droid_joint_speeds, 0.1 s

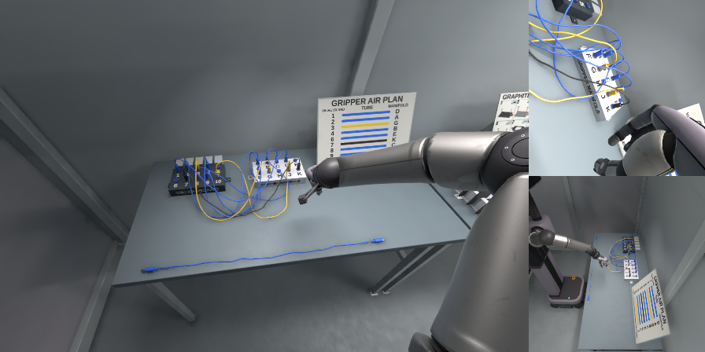R joints 136 34 18 107 63 31 -112, 553 -221 168, 5 -28 -96, 98 20 0, 10, tips 12 23 105, 13 55 106, 5 36 63, -8 34 55. Torso joints 826. Base. Camera 130 -14 680, 69 -7 -72, -11 -99 0

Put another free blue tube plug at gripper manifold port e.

[0.00, 0.00, 0.00, 0.00, 0.00, 0.00, 0.00, 0.87, 0.000, 0.000, 0.000, 0.000, 0.000, 0.000, 0.000, 0.000, 0.000, 0.000, 0.000, 0.000, 0.000, -0.024, -0.071, 0.00]
